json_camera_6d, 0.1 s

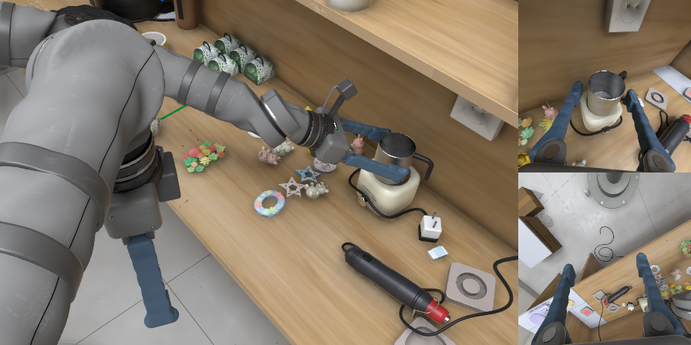R -121 99 529, -1 66 75, -28 -72 63, 124. L 245 -35 881, 89 22 40, 12 74 -66, 88. Camera 767, 1 -66 -75
{"right": {"position": [-0.121, 0.099, 0.529], "rotation": [-0.959, 0.206, -0.192, -0.282, -0.720, 0.634], "gripper": 0.124}, "left": {"position": [0.245, -0.035, 0.881], "rotation": [0.445, -0.634, -0.633, 0.116, 0.741, -0.661], "gripper": 0.088}}

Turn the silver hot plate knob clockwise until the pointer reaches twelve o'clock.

{"right": {"position": [-0.122, 0.099, 0.529], "rotation": [-0.959, 0.206, -0.192, -0.282, -0.720, 0.635], "gripper": 0.124}, "left": {"position": [0.207, -0.033, 0.875], "rotation": [0.444, -0.638, -0.629, 0.119, 0.738, -0.664], "gripper": 0.088}}
